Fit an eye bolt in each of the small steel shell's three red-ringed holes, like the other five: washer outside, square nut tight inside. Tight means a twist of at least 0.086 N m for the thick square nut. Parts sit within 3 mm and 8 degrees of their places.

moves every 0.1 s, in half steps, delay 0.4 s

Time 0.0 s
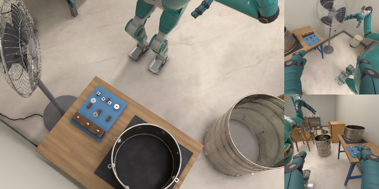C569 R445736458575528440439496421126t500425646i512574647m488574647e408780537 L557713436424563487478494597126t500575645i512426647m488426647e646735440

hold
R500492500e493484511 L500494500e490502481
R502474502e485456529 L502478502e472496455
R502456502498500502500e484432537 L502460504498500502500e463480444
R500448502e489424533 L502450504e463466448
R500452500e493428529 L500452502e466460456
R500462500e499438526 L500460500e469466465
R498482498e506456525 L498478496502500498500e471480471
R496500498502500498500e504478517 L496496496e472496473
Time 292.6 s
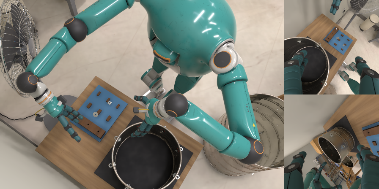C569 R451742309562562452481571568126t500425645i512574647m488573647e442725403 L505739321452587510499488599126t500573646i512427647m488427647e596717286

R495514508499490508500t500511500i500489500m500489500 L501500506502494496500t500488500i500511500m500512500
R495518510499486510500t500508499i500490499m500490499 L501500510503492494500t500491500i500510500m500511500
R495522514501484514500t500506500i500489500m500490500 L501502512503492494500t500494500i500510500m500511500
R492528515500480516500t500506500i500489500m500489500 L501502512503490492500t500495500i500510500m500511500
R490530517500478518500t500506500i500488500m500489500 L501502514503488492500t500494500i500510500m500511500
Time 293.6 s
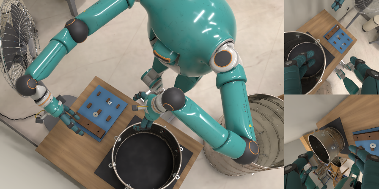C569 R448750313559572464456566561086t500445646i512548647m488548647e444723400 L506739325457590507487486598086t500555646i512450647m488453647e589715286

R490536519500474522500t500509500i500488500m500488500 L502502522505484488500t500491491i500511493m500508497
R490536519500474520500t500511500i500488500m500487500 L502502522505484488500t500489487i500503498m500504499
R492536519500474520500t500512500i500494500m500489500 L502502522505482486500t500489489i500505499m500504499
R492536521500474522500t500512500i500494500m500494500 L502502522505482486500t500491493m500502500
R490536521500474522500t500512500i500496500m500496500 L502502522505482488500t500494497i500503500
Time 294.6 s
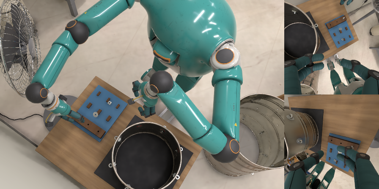C569 R443769325539591488414541529031t500473646i512521647m488520647e444726402 L507740336475597505456484588036t500528629i512475630m488475631e574712287

R492536521502474520500 L500500518505484488500t500499499i500499500e477490506
R490536521500474520500e486508521 L500502516505486490500e485482505
R490534519500476518500 L502502516503488492500e492480503
R492530517500478518500 L503502512503490492500e496478504
R494528516498480516500 L501502512505492492500
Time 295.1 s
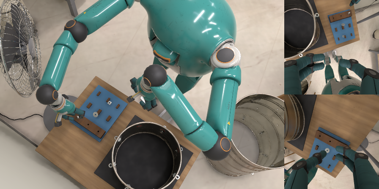C569 R440780331521598497402521503022t500479645i512519647m488518646e441731406 L508741342486599507440486578032t500525630i512477630m488476630e566710289

R495522514499484512500 L499500508503492494500
R497518512501488510500 L501502508502494496500
R497512508501490508500 L501502506502496496500
R498508504500494504500 L502500504500496498500
R498504502
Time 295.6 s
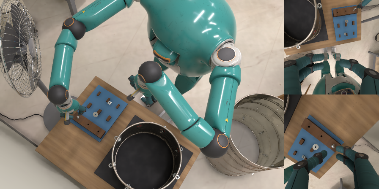C569 R437788336505600500402505482022t500480645i512519647m488519646e438734411 L509742345493599509431488571032t500525629i512476630m488476630e563706290

L500500500500500500500
hold
hold
hold
hold
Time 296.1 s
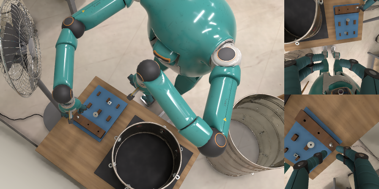C569 R437791338500600500403500477021t500480645i512519647m488519646e438734413 L509742347494599509428489569032t500525629i512476630m488476630e563705290

R502516498500498502500
R504532498
R504542500
R502540500
R500534500
R500524500
